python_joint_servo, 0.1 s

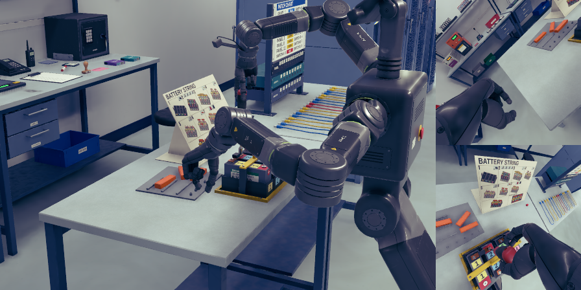R joints 131 25 -125 87 110 -86 110, 496 -160 308, -15 27 -95, 47 -82 -31, 41, tips 12 19 124, 25 72 125, 5 77 126, -10 43 57, -22 41 51. L joints 134 96 -127 128 76 -65 26, 366 372 201, 0 0 -100, -99 17 0, 6, tips 16 -32 124, 16 -62 126, 6 -43 74, -10 -40 66, -22 -39 59. Torso joints 374. Base. Camera -306 1658 792, 42 -85 -31, -90 -44 0
right.servo_j([2.293, 0.434, -2.180, 1.524, 1.919, -1.496, 1.918])
right.gripper.move(0.041)
right.move_thumb(0.012, 0.019, 0.124)
right.move_index(0.025, 0.072, 0.125)
right.move_middle(0.005, 0.077, 0.126)
right.move_ring(-0.010, 0.043, 0.057)
right.move_little(-0.022, 0.041, 0.051)
left.servo_j([2.343, 1.681, -2.212, 2.236, 1.318, -1.129, 0.458])
left.gripper.move(0.006)
left.move_thumb(0.016, -0.032, 0.124)
left.move_index(0.016, -0.062, 0.126)
left.move_middle(0.006, -0.043, 0.074)
left.move_ring(-0.010, -0.040, 0.066)
left.move_little(-0.022, -0.039, 0.059)
torso.move(0.374)
base.move(0.000, 0.000, 0.000)

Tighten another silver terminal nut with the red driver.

right.servo_j([2.283, 0.461, -2.153, 1.544, 1.881, -1.468, 1.780])
right.gripper.move(0.046)
right.move_thumb(0.014, 0.017, 0.124)
right.move_index(0.024, 0.076, 0.125)
right.move_middle(0.006, 0.078, 0.125)
right.move_ring(-0.010, 0.040, 0.062)
right.move_little(-0.021, 0.040, 0.054)
left.move_thumb(0.015, -0.032, 0.124)
left.move_little(-0.021, -0.039, 0.059)
